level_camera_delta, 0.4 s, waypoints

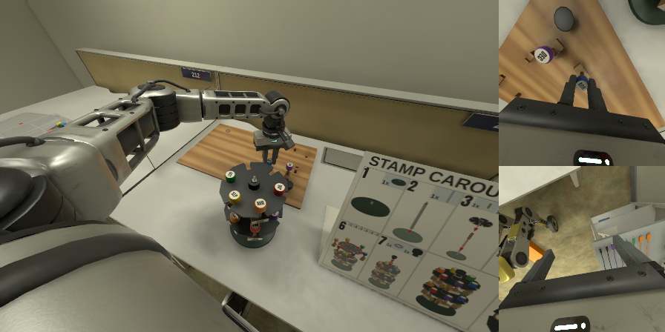R 496 199 -365, 0 100 0, 85 0 -52, 110. L 72 408 438, 0 100 0, -98 0 -20, 22. Base. Head 31 45. Camera 481, 0 70 71, 100 0 0

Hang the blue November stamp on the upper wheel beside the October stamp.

L497468497500496500478 B500500500 E499500
